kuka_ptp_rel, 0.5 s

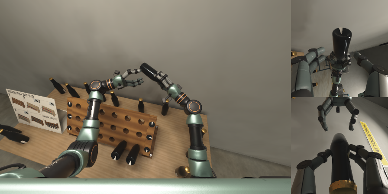R joints 0 -4 110 79 -44 -87, 580 -66 460, 72 67 17, -32 10 94, 41, tips 0 -29 145, 12 30 146, -12 28 146. L joints 23 3 83 96 -73 91, 600 33 455, 27 -95 12, -25 6 97, 73, tips 0 46 145, 12 -45 147, -12 -45 147. Torso joints 867. Base. Head 0 52. Camera 130 0 862, 62 0 -78, 0 -100 0

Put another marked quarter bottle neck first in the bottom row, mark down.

R: PTP_REL {A1 3.11, A2 0.85, A3 -1.90, A4 -0.33, A5 -3.45, A6 -31.70}
R: GRIP(26.5)
L: PTP_REL {A1 -1.54, A2 0.64, A3 3.43, A4 -1.68, A5 2.90, A6 5.79}
L: GRIP(73.7)
